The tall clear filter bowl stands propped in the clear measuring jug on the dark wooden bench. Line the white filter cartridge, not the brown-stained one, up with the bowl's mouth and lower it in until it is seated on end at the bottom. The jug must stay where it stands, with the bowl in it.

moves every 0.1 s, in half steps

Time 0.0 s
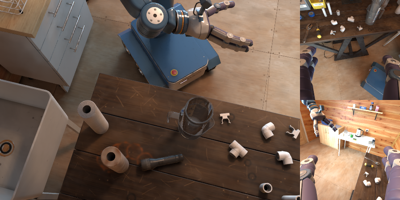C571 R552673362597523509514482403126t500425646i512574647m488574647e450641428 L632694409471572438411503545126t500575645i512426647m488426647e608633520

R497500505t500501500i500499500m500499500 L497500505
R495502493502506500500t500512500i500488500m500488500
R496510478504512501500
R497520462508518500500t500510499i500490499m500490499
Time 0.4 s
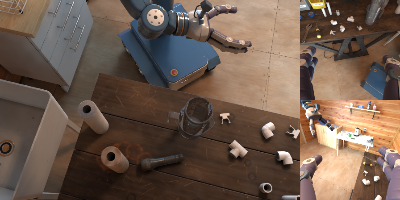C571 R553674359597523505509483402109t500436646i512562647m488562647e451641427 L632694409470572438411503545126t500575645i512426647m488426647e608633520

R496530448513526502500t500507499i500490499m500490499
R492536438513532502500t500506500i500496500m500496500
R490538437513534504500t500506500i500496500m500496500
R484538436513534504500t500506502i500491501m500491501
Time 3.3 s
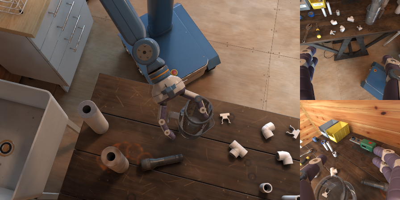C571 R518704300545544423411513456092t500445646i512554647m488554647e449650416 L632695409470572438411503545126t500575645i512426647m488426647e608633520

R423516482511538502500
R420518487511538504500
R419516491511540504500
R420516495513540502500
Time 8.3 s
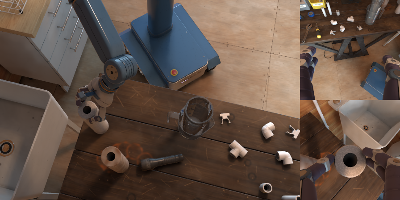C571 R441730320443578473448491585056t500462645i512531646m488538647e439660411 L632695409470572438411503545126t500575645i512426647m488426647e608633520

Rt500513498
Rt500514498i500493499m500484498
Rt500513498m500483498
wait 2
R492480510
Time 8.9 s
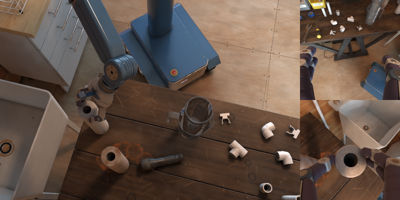C571 R441730320443578473448491585054t500463645i512529646m488538647e439660411 L632695409470572438411503545126t500575645i512426647m488426647e608633520

R494460509
R498438509
R502422510500500500500
R517408505500496500500
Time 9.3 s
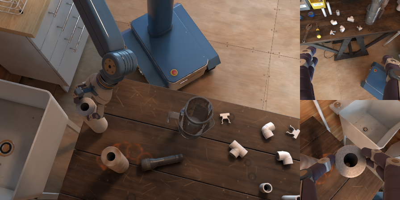C571 R441721320443578473448491585054t500463645i512529646m488538647e441656414 L632695409470572438411503545126t500575645i512426647m488426647e608633520

R534402498500490500500
R551404492500478500500
R563408490500470500500
R567410489500466500500
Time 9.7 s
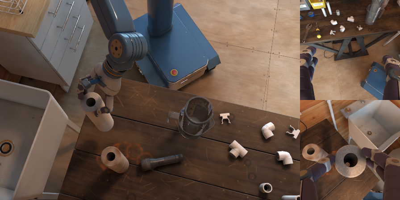C571 R452699317448578465436491576054t500463645i512529646m488538647e451647418 L632695409471572438411503545126t500575645i512426647m488426647e608633520

R567412489500466500500
R569414489498464500500
R569416489498464500500
R571416490500466498500
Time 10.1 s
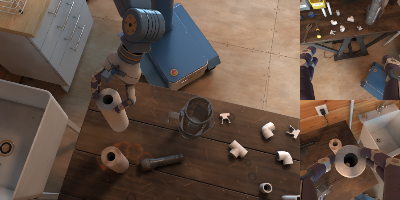C571 R468681313458577453419491557054t500463645i512529646m488538647e462640421 L632694409471572438411503545126t500575645i512426647m488426647e608633520

R574420492500466498500
R580424495500464500500
R584432500500464500500
R589440508500466498500
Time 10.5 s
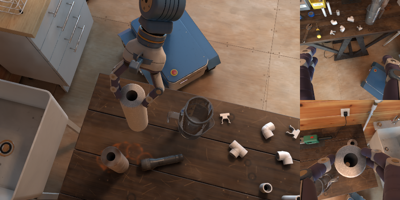C571 R486665310471578444407490535054t500463645i512529646m488538647e474638422 L632695409471572438411503545126t500575645i512426647m488426647e608633520

R594450513500466498500
R597464520498466500500
R603476525498464500500
R600488532500468498500
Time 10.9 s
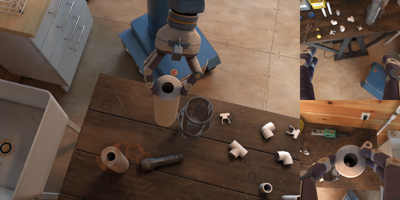C571 R508657312486578438401490511054t500463645i512529646m488538647e484638424 L632695409471572438411503545126t500575645i512426647m488426647e608633520

R596496535500472498500
R586504533500482498500
R569508530
R549516523
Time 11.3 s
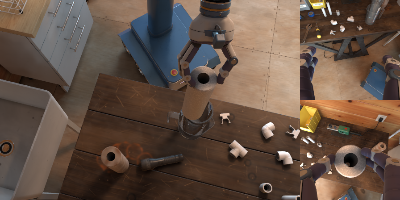C571 R526656317495578437400491497054t500463645i512529646m488538647e493637427 L632694409471572438411503545126t500575645i512426647m488426647e608633520

R528518517
R508512511
R498504509
R493500507
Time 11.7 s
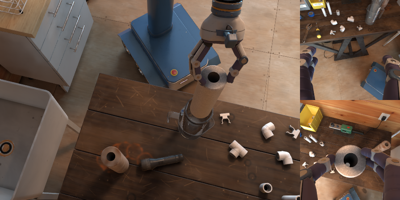C571 R532659318495578437400491497054t500463645i512529646m488538647e495637428 L632695409470572438411503545126t500575645i512426647m488426647e608633520

hold
R495502507
R495510507
R493520507
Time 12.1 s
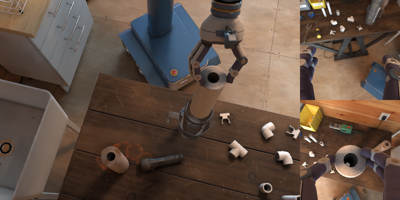C571 R532660318495578437400491497054t500463645i512529646m488538647e495637428 L632695409470572438411503545126t500575645i512426647m488426647e608633520

R491526508
R494534509
R495544507
R497554507
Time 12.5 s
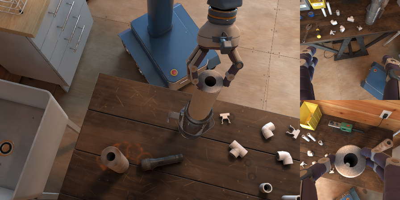C571 R532666319495578437400491497054t500463645i512529646m488538647e493635430 L632694409470572438411503545126t500575645i512426647m488426647e608633520

R497566505
R499578504
R499582504
R497586505
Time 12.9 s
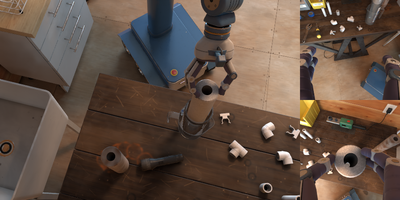C571 R532684319495578437400491497054t500463645i512529646m488538647e492635431 L632695409470572438411503545126t500575645i512426647m488426647e608633520

R497588505
R497586505
R497584505
R497576505
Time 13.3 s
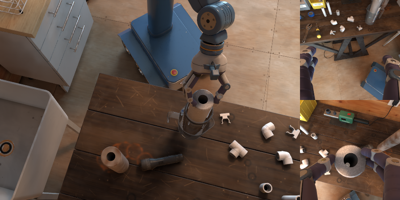C571 R532703318495578437400491497054t500463645i512529646m488538647e493636429 L632695409470572438411503545126t500575645i512426647m488426647e608633520

R497568505
R497558507
R497548507
R497538505
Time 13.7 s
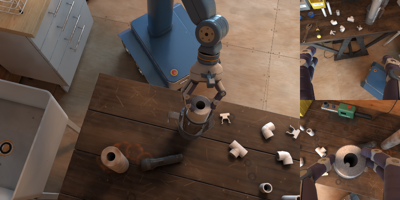C571 R532716319495578437400491497054t500463645i512529646m488538647e494638425 L632695409470572438411503545126t500575645i512426647m488426647e608633520

R497526505
R497518505
R497510505
hold
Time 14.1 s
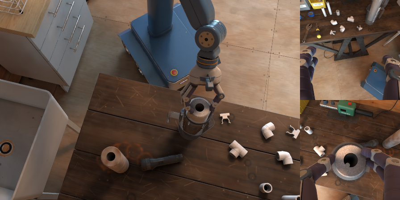C571 R532721319495578437400491497054t500463645i512529646m488538647e495640424 L632695409470572438411503545126t500575645i512426647m488426647e608633520

hold
hold
hold
hold
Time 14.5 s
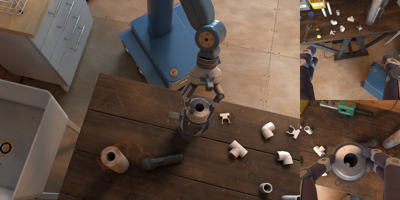C571 R532721319495578437400491497054t500463645i512529646m488538647e495640423 L632695409470572438411503545126t500575645i512426647m488426647e608633520

R495494505
hold
hold
hold
Rt500507499i500496499m500492499
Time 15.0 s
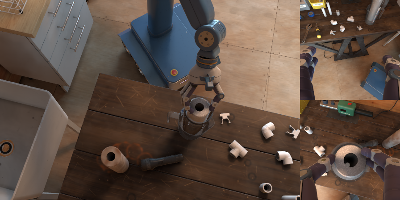C571 R532720319495578437400491497054t500463645i512529646m488538647e495639424 L632695409470572438411503545126t500575645i512426647m488426647e608633520

Rt500501500i500501500m500499500
Rt500498500i500502500m500502500
Rt500496500i500505500m500504500
Rt500493500i500512500m500507500
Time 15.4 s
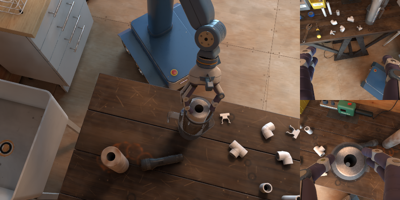C571 R532720319495578437400491497058t500461645i512531646m488540647e495639424 L632695409470572438411503545126t500575645i512426647m488426647e608633520

Rt500495500i500511500m500505500
Ri500508500m500501499
hold
Rm500498500
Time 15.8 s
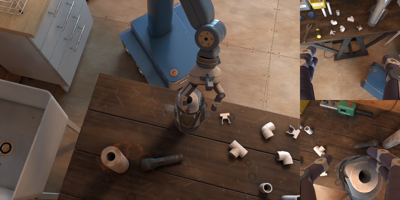C571 R532720319495578437400491497070t500456645i512542646m488544646e495639424 L632695409470572438411503545126t500575645i512426647m488426647e608633520

hold
hold
hold
hold
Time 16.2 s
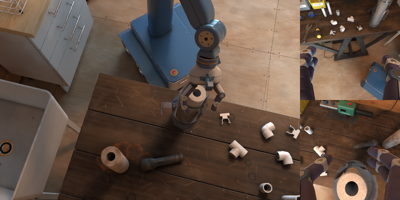C571 R532720319495578437400491497069t500456645i512542646m488543647e495639424 L632695409470572438411503545126t500575645i512426647m488426647e608633520

hold
hold
hold
hold
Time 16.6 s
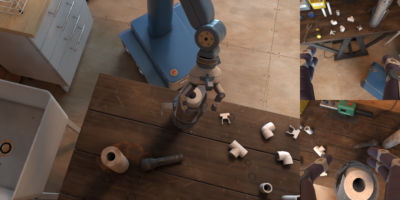C571 R532720319495578437400491497069t500456645i512542646m488543647e495639424 L632695409470572438411503545126t500575645i512426647m488426647e608633520

hold
hold
hold
hold
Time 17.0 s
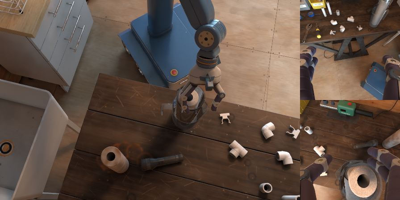C571 R532720319495578437400491497069t500456645i512542646m488543647e495639424 L632695409470572438411503545126t500575645i512426647m488426647e608633520

hold
hold
hold
hold
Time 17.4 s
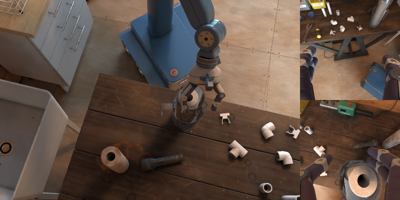C571 R532720319495578437400491497069t500456645i512542646m488543647e495639424 L632695409470572438411503545126t500575645i512426647m488426647e608633520

hold
hold
hold
hold
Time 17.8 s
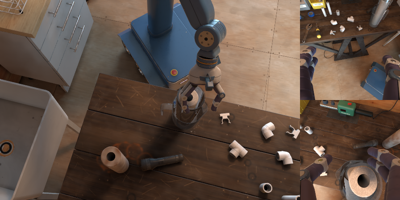C571 R532720319495578437400491497069t500456645i512542646m488543647e495639424 L632695409470572438411503545126t500575645i512426647m488426647e608633520

hold
hold
hold
hold
